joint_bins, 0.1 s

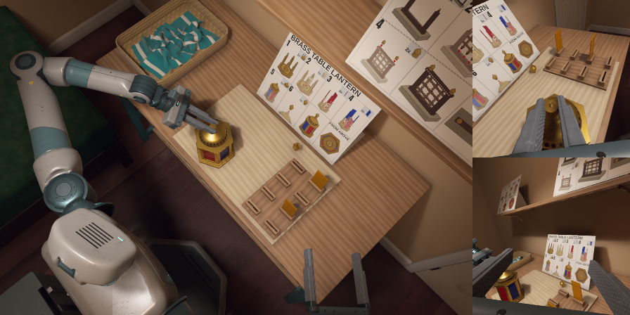R joints 23 33 41 137 -81 88 16, 470 -319 1198, 66 74 -7, 68 -64 -36, 128. L joints 86 77 -90 133 -94 35 1, 531 223 1013, 45 -65 -61, -82 -57 0, 21. Torso joints 681. Base. Camera 212 -248 2166, 25 27 -93, 75 -67 0

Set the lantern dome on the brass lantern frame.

128 128 128 128 128 128 128 255 128 128 128 128 128 128 128 100 128 128 128 128
